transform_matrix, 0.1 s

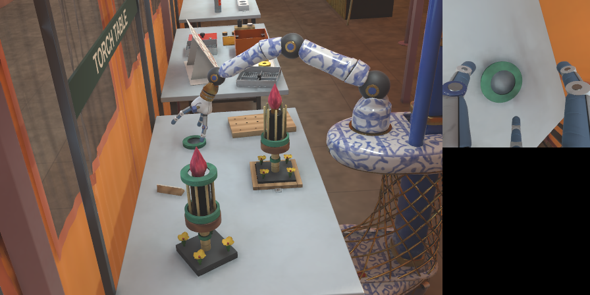R 762 -166 75, 47 4 -88, 52 -82 24, 142, tips 0 -82 146, 71 41 147, -71 41 146. Base. Camera 618 1648 985, 1 -87 -49, -100 2 -6
matrix: 0.712 0.520 0.472 0.762 0.573 -0.819 0.037 -0.166 0.405 0.244 -0.881 0.075; gripper: 0.142; thumb: 0.000 -0.082 0.146; index: 0.071 0.041 0.147; middle: -0.071 0.041 0.146
base: 0.000 0.000 0.000

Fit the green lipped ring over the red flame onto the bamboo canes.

matrix: 0.712 0.520 0.471 0.764 0.573 -0.819 0.037 -0.165 0.405 0.244 -0.881 0.071; gripper: 0.138; thumb: 0.000 -0.076 0.146; index: 0.067 0.038 0.147; middle: -0.066 0.038 0.146
